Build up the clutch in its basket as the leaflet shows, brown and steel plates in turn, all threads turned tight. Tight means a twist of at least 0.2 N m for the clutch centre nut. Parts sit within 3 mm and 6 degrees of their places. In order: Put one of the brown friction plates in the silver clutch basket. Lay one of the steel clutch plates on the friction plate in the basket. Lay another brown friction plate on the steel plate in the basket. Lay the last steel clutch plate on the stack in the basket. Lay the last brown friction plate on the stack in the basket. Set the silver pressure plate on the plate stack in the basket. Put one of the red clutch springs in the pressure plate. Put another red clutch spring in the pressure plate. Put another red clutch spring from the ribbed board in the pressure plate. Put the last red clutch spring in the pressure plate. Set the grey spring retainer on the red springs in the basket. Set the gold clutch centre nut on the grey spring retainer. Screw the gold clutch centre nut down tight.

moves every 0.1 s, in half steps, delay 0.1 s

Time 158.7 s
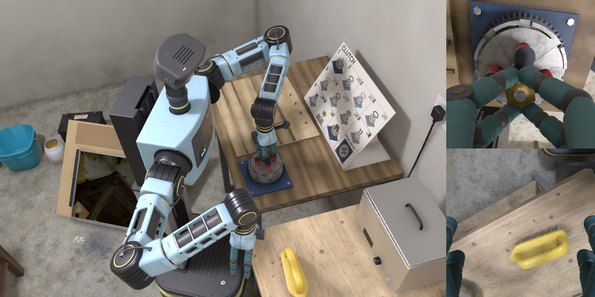C550 R497773387500600500526500596111t519434631i519566631m481566631r481434631e429746367 L517803498500600499513499401000t519505631i519492631m481493631r481509631e534740572

L499498503500644500500
L499498503499644498500
L499498503499644498500e501508502
L499498503499644498500
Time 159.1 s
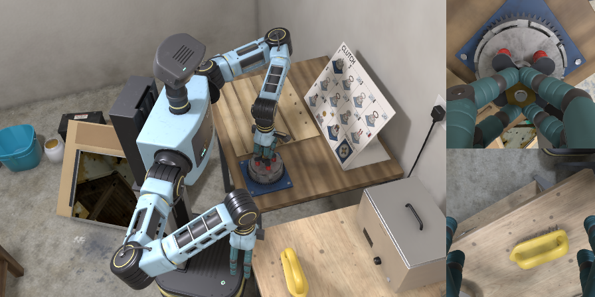C550 R497773387500600500526500596111t519434631i519566631m481566631r481434631e429746367 L518803498500600500435500424000t519505631i519492631m481494630r481509631e534742572

L498498501499644498500
L498498504500644500500
L498500504500644500500e501506502
L499500503500646500500
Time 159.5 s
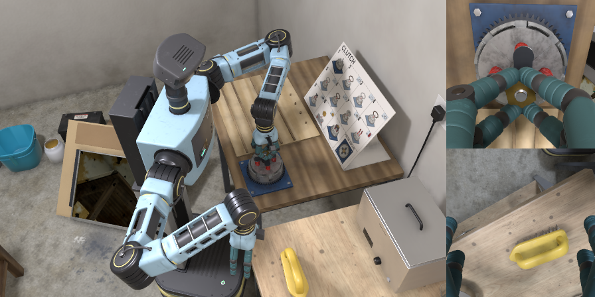C550 R497773387500600500526500596111t519434631i519566631m481566631r481434631e429746367 L518803498500600500400500496000t519505631i519492631m481494630r481509631e535743572

L499498503499646498500
L498498504499644498500
L498498504499644498500
L499498503500644500500e501508497
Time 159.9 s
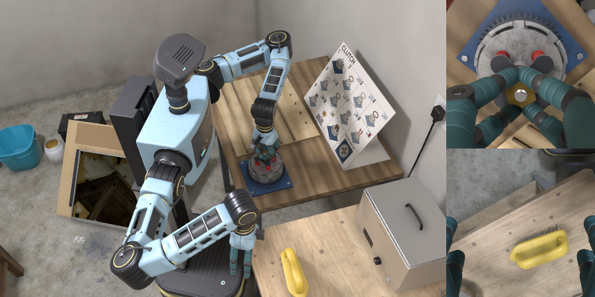C550 R497773387500600500526500596111t519434631i519566631m481566631r481434631e429746367 L517803498500600499423500564000t519505631i519492631m481494630r481508631e535744573

L499498503500638500500m500505497
L499498503500600500500t499502499i500503498m500499499r500499499
L499498503500558500500t499513500i500491499m500488500r500509500
L498498501500520500500t499516500i500484500m500481501r500516500
